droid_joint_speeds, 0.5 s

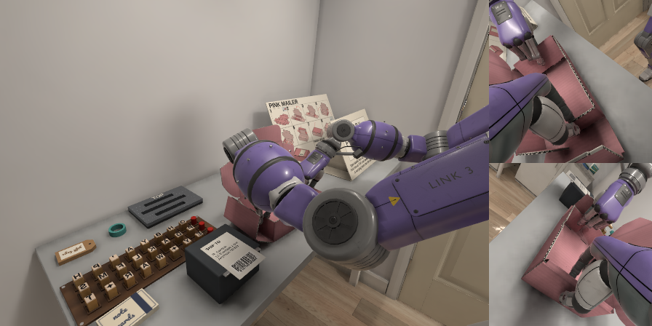R joints 55 22 -38 89 59 -68 -51, 516 -36 42, 19 2 -98, 16 99 5, 10, tips 15 31 124, 16 65 123, 7 45 63, -10 43 56. L joints 65 25 -34 73 65 -91 -72, 523 164 46, 3 20 -98, 9 98 20, 0, tips 15 -38 124, 17 -49 124, 6 -46 63, -11 -43 56. Torso joints 461. Base. Camera 177 614 449, 62 -68 -39, -73 -68 1

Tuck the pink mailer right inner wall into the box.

[0.12, -0.07, -0.12, -0.04, -0.19, -0.15, 0.16, 1.00, 0.000, 0.000, 0.000, 0.000, 0.000, 0.000, 0.000, 0.000, 0.000, 0.000, 0.000, 0.000, 0.00, 0.00, 0.00, 0.00, 0.00, 0.00, 0.00, 1.00, 0.000, 0.000, 0.000, 0.000, 0.000, 0.000, 0.000, 0.000, 0.000, 0.000, 0.000, 0.000, 0.000, 0.000, 0.000, 0.000]
